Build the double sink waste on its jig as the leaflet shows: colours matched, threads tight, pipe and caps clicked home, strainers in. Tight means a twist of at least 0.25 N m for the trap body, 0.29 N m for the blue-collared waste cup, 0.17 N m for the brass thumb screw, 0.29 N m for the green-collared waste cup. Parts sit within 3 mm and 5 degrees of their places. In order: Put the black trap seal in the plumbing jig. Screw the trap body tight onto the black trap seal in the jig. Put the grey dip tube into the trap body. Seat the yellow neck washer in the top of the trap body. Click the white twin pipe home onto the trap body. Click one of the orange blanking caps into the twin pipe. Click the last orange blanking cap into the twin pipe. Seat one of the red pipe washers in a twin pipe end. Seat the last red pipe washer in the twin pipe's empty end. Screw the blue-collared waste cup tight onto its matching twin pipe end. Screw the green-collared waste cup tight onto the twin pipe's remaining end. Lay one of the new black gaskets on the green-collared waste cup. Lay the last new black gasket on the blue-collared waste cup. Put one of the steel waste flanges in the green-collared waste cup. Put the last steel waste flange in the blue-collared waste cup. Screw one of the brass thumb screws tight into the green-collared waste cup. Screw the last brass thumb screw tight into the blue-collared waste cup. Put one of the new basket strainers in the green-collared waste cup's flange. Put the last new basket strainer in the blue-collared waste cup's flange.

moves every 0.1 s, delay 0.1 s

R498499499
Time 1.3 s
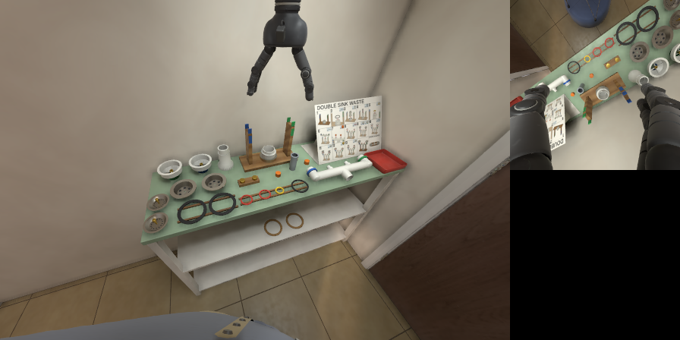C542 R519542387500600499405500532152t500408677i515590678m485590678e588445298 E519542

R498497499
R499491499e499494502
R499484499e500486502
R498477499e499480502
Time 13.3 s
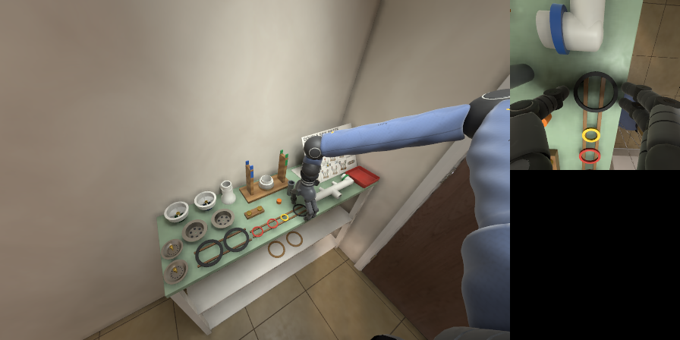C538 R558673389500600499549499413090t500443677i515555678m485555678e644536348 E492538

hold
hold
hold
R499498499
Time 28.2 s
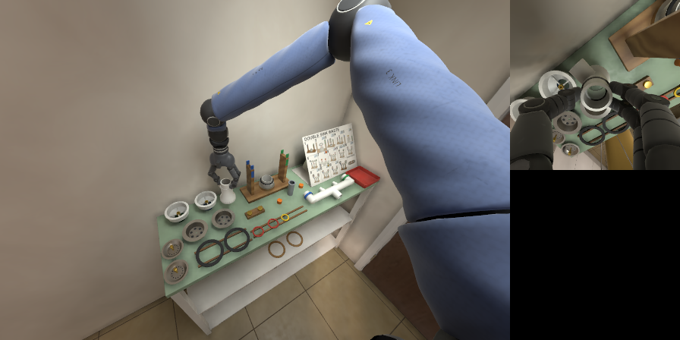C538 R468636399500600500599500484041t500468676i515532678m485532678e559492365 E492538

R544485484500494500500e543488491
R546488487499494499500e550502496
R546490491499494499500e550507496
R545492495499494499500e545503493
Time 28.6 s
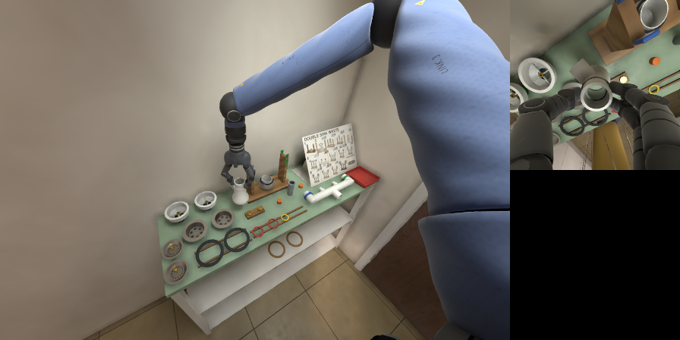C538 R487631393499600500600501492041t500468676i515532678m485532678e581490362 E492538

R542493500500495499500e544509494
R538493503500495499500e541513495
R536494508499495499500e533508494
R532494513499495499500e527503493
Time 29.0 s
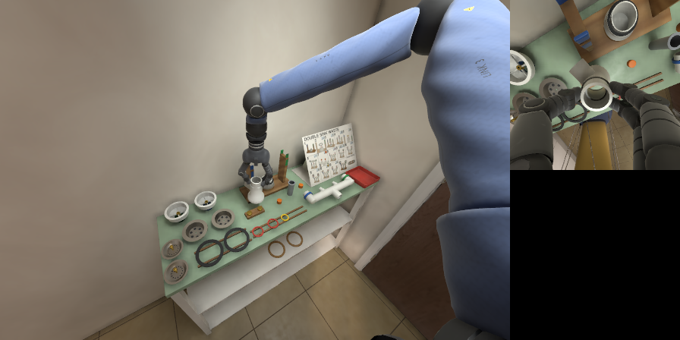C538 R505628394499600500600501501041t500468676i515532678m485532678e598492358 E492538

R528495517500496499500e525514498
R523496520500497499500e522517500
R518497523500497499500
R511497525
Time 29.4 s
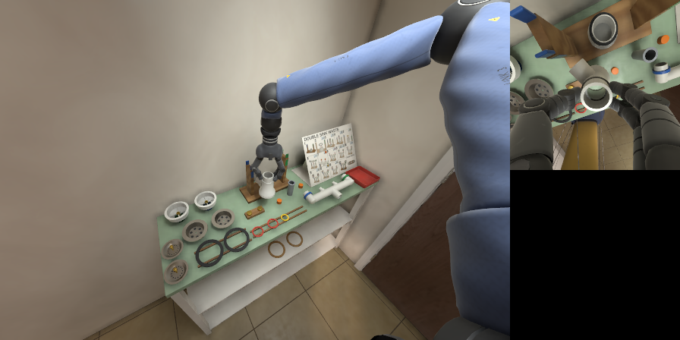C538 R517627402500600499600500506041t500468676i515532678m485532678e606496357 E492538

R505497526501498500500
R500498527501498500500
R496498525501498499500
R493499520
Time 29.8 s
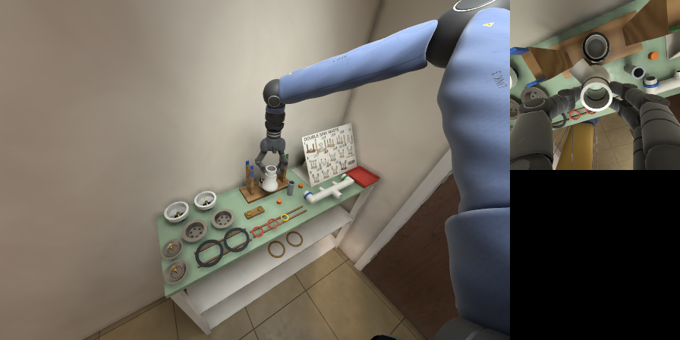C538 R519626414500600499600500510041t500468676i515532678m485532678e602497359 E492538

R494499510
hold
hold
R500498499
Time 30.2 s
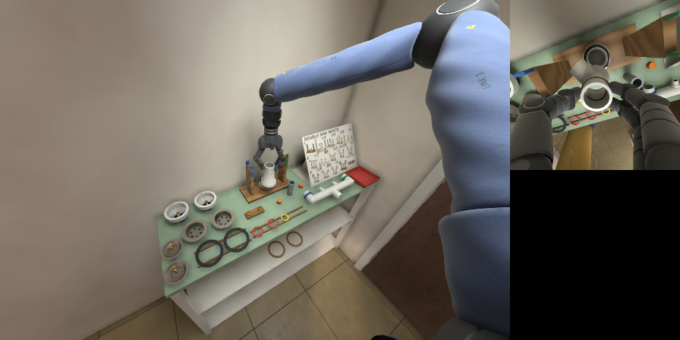C538 R518627418501600500599500510041t500468676i515532678m485532678e600498360 E492538

hold
hold
hold
hold
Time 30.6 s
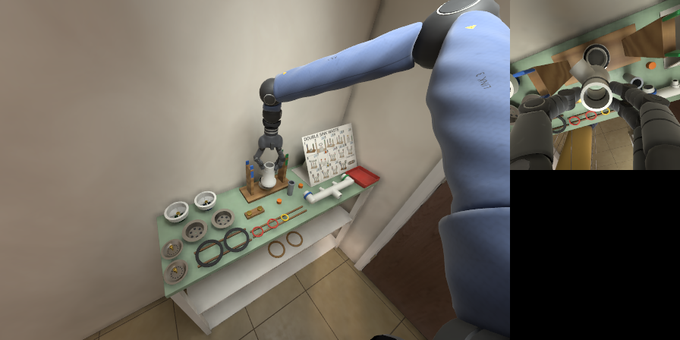C538 R517627418500600500599500510041t500468676i515532678m485532678e600498360 E492538

R499498498
hold
R499499500
R498500509
R497502519
R497504522501500500500e492515509
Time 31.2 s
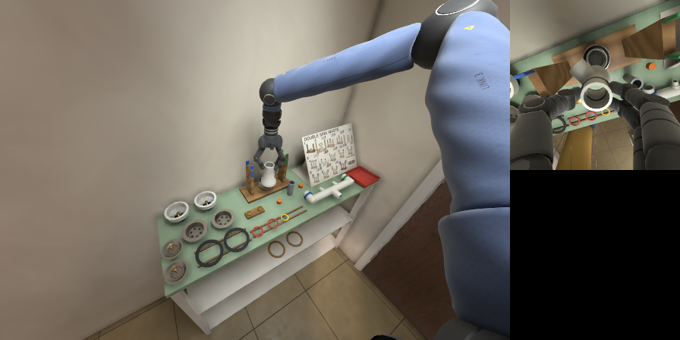C538 R517627421500600500599500510041t500468676i515532678m485532678e597499361 E492538

R497504519e498522510
R498504514e498518508
R498504511501501500500e495510506
R498506507
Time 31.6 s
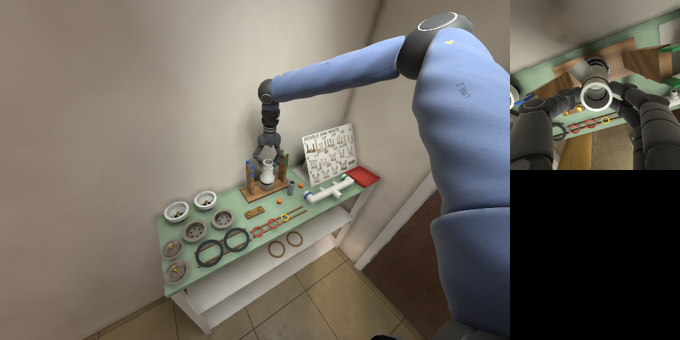C538 R516630429500600500599500510041t500468676i515532678m485532678e596505364 E492538

R498507504501500500500
R499504502
hold
hold
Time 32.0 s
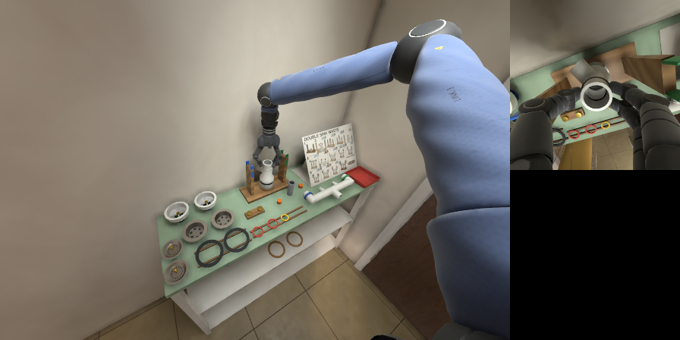C538 R516632432500600501600500510041t500468676i515532678m485532678e595506365 E492538

R500500498500518500500t500526491i500479494m500479494
R499500498500537500500t500522493i500482495m500483495
R499500499500546501500t500519494i500485496m500485496
R499500499500549501500t500516495i500487497m500487497e503518505
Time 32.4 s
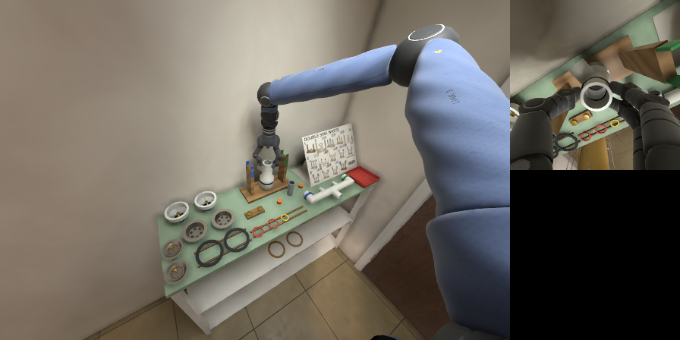C538 R516633432501600501597500475042t500468676i515532678m485532678e597511366 E492538

R500500499500551500500t500515496i500488497m500488497
R499500499500551500500t500514496m500489497
R500500499500550500500i500489498e503517504
R500500499500551500500t500513497m500490498
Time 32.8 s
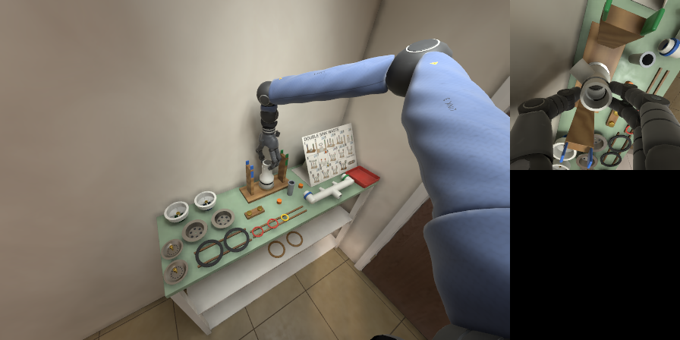C538 R516632432501600501554500416042t500467676i515532678m485532678e598517368 E492538

R500500499500551501500i500490498
R500500499500551501500e503515503
R500500499500550500500t500513497
R500500499500550500500
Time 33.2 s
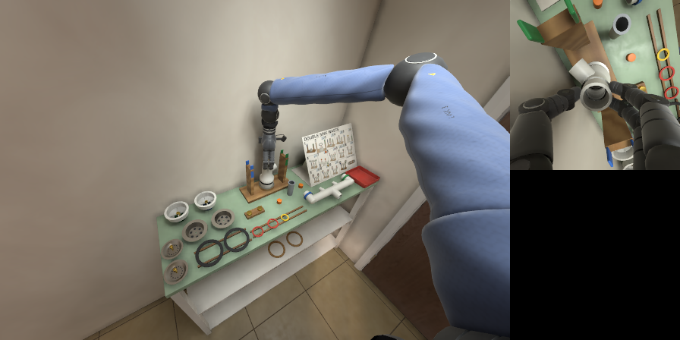C538 R517632432501600500481500402043t500467676i515532678m485532678e600522369 E492538

R500500499500549500500
R501500499500549500500e501514503
R501500499500549500500
R500500498500548500500
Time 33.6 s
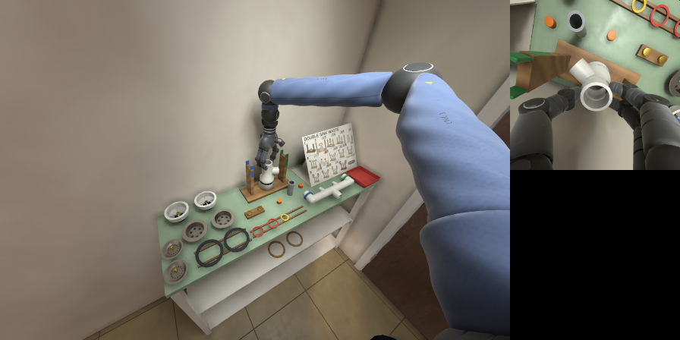C538 R517632432501600499420500439043t500467676i515533678m485533678e602527369 E492538

R500500498500546500500e502509501
R500500498500544500500e499497500
R500500498500545500500e501497499
R500500498500546500500
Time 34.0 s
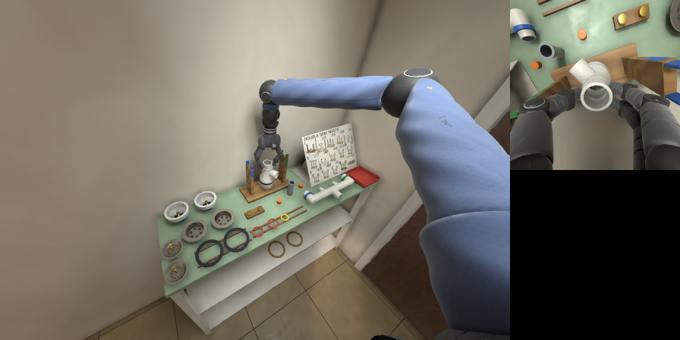C538 R517633432500600499400500503043t500467677i515533678m485533678e603528369 E492538

R500500498500548500500
R500500498500547501500e501501500
R500500498500544501500e500494499
R500500498500544500500
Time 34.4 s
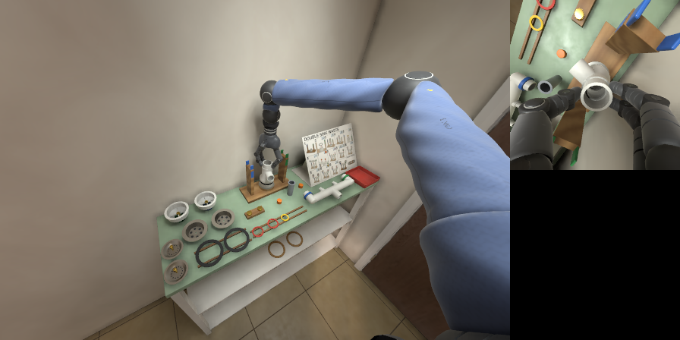C538 R517633431499600500425499566043t500467676i515533678m485533678e604528369 E492538

R500500498499547500500e502510501
R500500498499543500500t500511497
R500500498500525500500
hold
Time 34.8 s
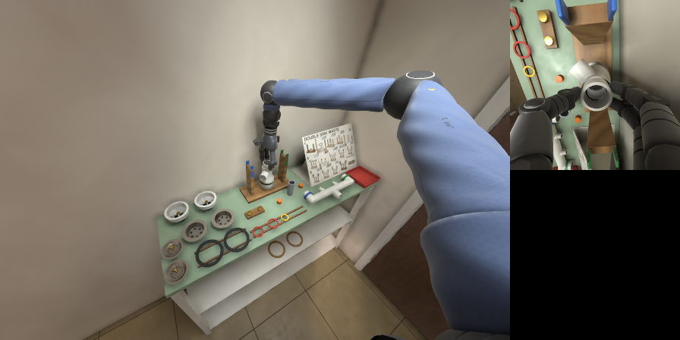C538 R517633431499600500477500597043t500467676i515533678m485533678e604531369 E492538

hold
R499498499
hold
hold
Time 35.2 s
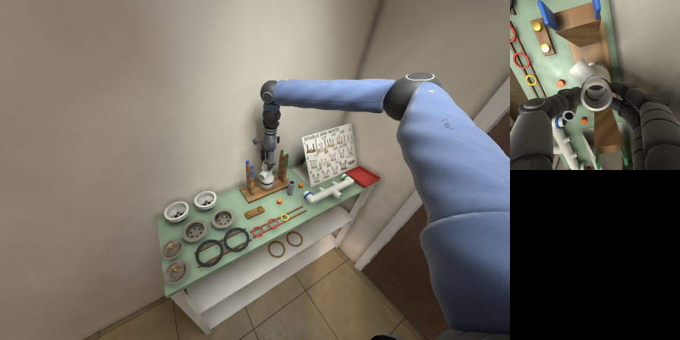C538 R517633431499600500479500598043t500467677i515533678m485532678e604531369 E492538

hold
hold
R500500498500500499500t500506499i500495499m500495499e496497501
R501500498500500498500t500499500i500499500m500499500e496493500
Rt500498500i500501500m500501500e496493500
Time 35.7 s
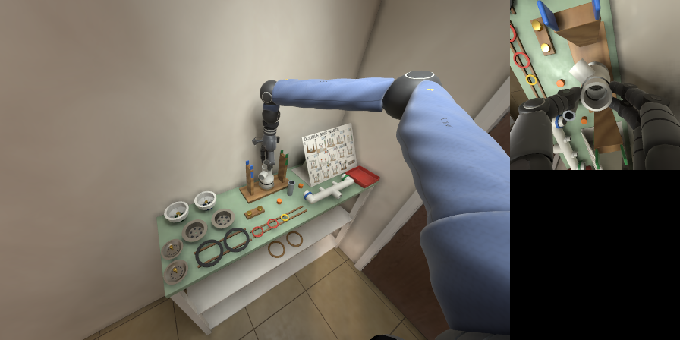C538 R517633431500600500479500598044t500467677i515533678m485533678e603529369 E492538

R500500498500497499500t500497500i500503500m500503500
R500500499500483500500t500496500i500503500m500504500
R500499499500468500500t500494500i500506500m500507500
R500498499500457500500m500505500
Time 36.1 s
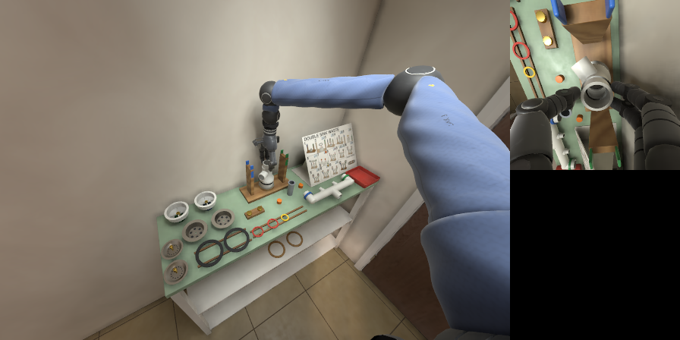C538 R517633431500600500456500590053t500462677i515537678m485537678e603527368 E492538

R499497499501452500500i500503500
R499497499501451499500t500498500m500501500e496490499
R499498500500451499500
R498498500500451500500e494491500
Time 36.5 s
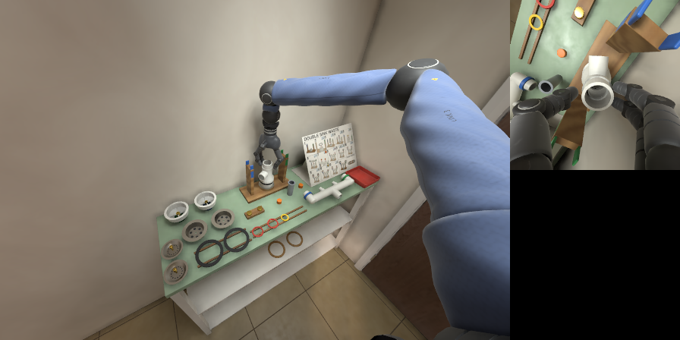C538 R517632432500600500407500537059t500459677i515540678m485540678e602522368 E492538

R499499500500451500500
R500498500500451500500e495489499
R499497500501450500500
R498498499501450500500
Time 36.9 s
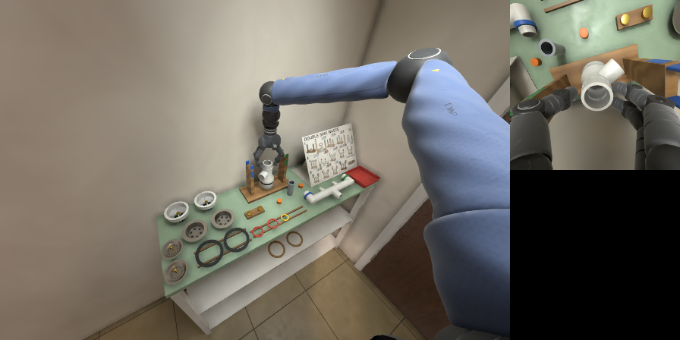C538 R517633432500600500407500464059t500459677i515540678m485540678e600517367 E492538

R498499499500451499500e492489499
R498498500500451499500
R498498499500451500500e492487498
R499498499501451500500
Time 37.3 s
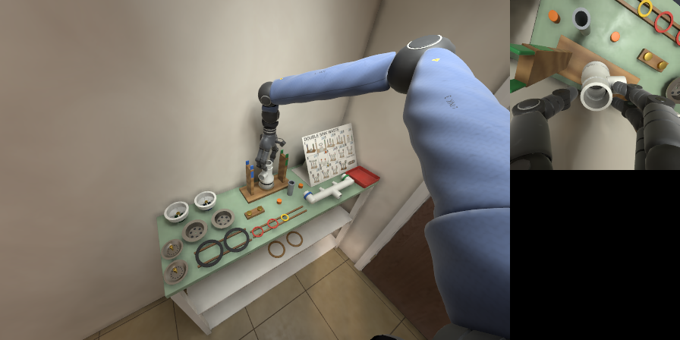C538 R517633432500600500456500410059t500459677i515540678m485540678e597511366 E492538

R498498498501451500500
R498498498500450500500e490487498
R498499499500450500500
R498498499501451500500
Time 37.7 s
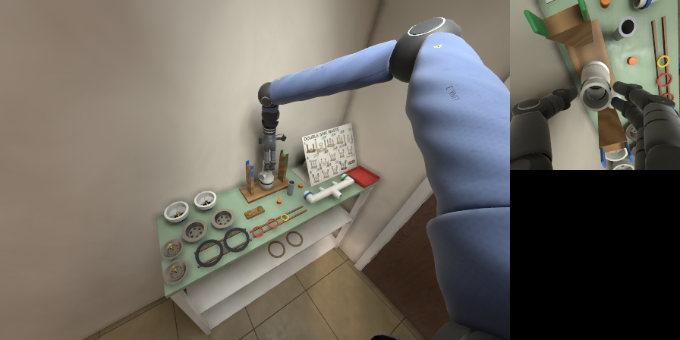C538 R516633432500600500529500404059t500458677i515540678m485540678e593504365 E492538

R498498498501451500500e488486498
R499498497500449500500
R499498497500448500500
R499499497500448500500e485485497
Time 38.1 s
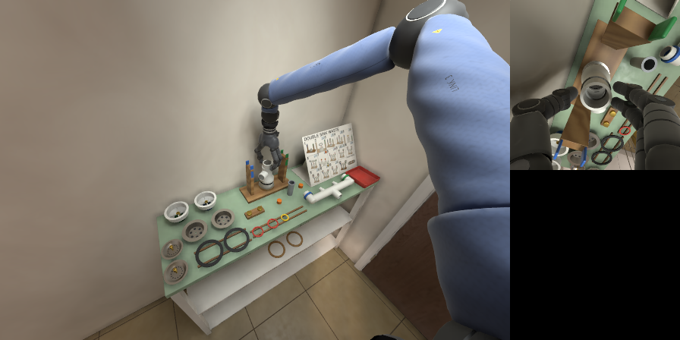C538 R516633432500600499587500451059t500458677i515540678m485540678e589497363 E492538

R499498498501449500500
R499498498501449500500
R499498498500449500500
R500498498500451500500
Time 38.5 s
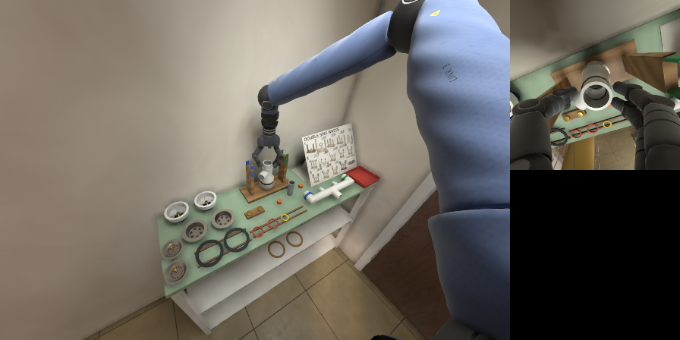C538 R516633431500600499597500526059t500458677i515540678m485540678e582489361 E492538

R500498498501457500500e483487496
R500499498501475500500
R499498499500492500500
hold
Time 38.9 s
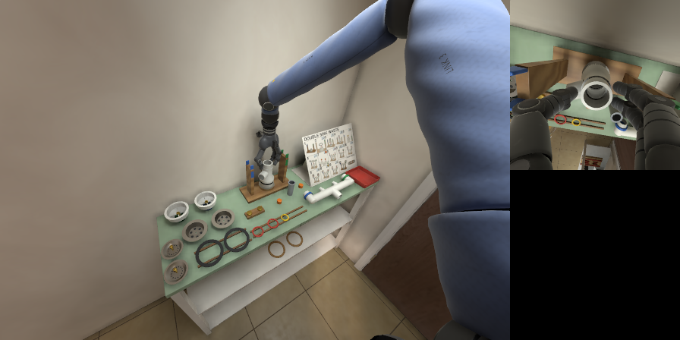C538 R517632431500600500578500562059t500458677i515540678m485540678e578484359 E492538

R500499499
Rt500505500i500494500m500495500
R498498499e502507504
R498498499501501499500t500505500m500495500e504510505
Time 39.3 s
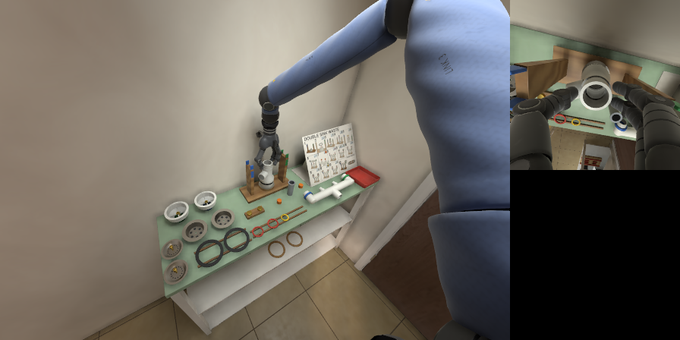C538 R517633431500600499578500562053t500462677i515537678m485537678e579485359 E492538

R498499499t500505500i500494500m500495500e505511505
Rt500505500i500494500m500494500e505512505
R499498499500501500500t500505500i500499500m500494500
R499498499500505500500t500502499i500497499m500498499e507512505
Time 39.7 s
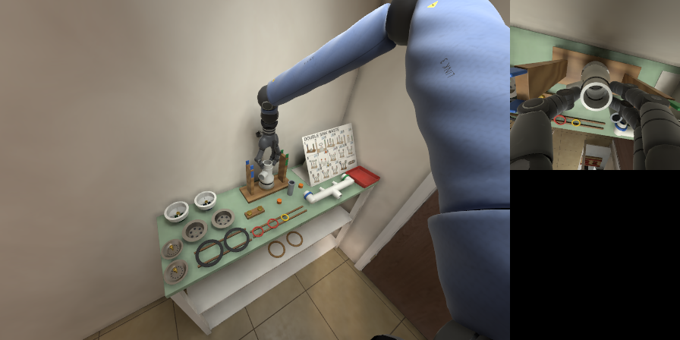C538 R516632431501600500579500561045t500465677i515533679m485533679e581487360 E492538

R498499499500518500500t500507498i500494498m500495498
R499499499500533500500t500511496i500490497m500492497
R499498499500544500500t500512497m500490498
R499498500500550500500t500512497i500490498
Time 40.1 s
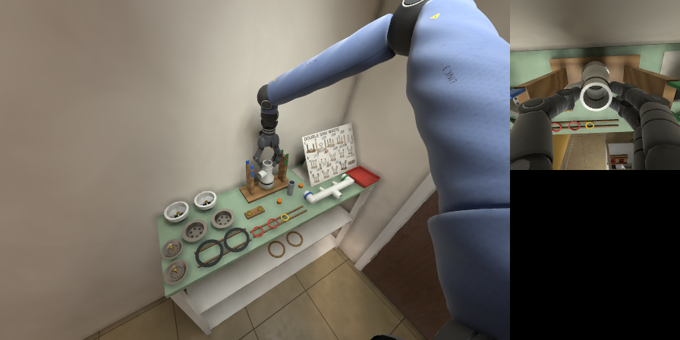C538 R516633432500600500598500521043t500467676i515532678m485533678e586494362 E492538

R499498500500551500500
R499498500500552500500e509520507
R499498500500551500500
R499498499500550500500
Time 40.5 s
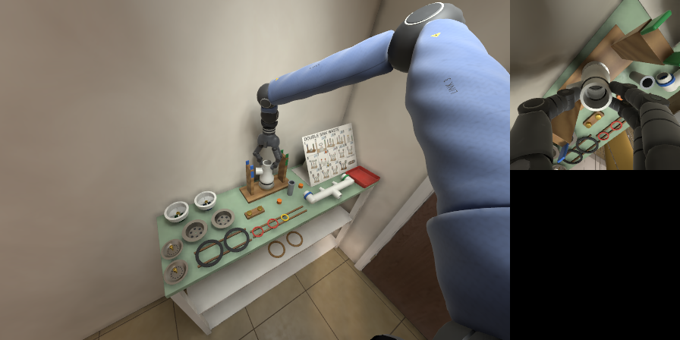C538 R516633432500600499585499447043t500467676i515532678m485533678e591502365 E492538

R500498499500550500500e509520505
R500499499500550500500
R500498499500549500500e507517504
R500499499500549501500
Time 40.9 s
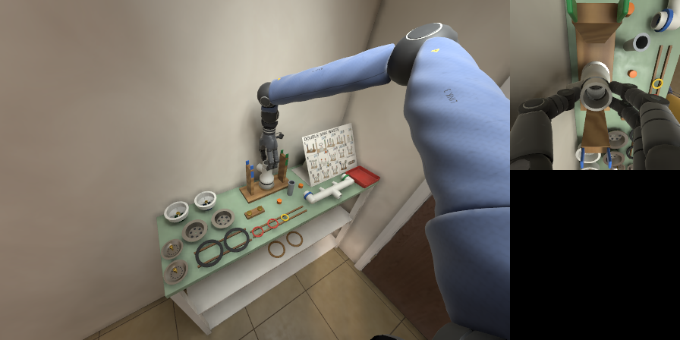C538 R516633432500600499526499403043t500467676i515532678m485532678e595509366 E492538

R500499499500549500500
R500498498500550500500e504516504
R500498498500550500500
R500499498500549500500
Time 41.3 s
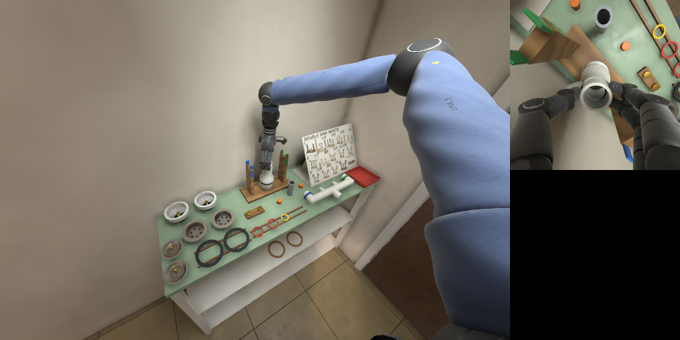C538 R517633432499600500453499412043t500467676i515532678m485532678e599516367 E492538

R500499498500549500500e505516503
R500498498500550500500
R500498498500550500500
R500499498500549500500e501514503
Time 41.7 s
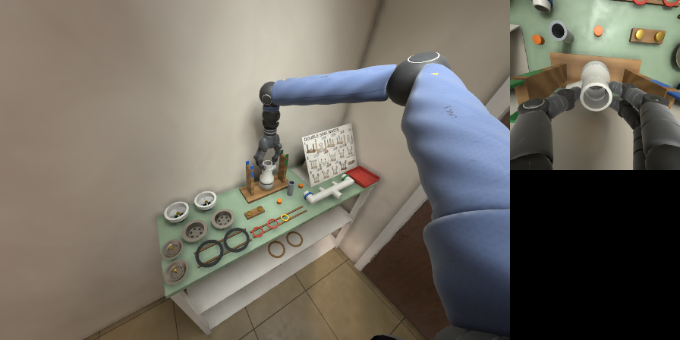C538 R517633432499600500406499467043t500467676i515532678m485533678e602522368 E492538

R499499497500548500500
R499498497500547500500
R499498498500547500500e501511502
R499499498499547500500
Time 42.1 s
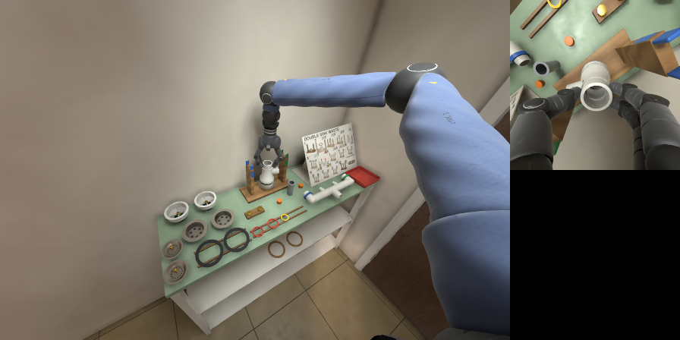C538 R517633431500600501407499537043t500467676i515532678m485533678e603526368 E492538

R498498498500548500500
R498498498500548500500e500511502
R498499498500546500500e496493500
R498499498500544500500e495487499
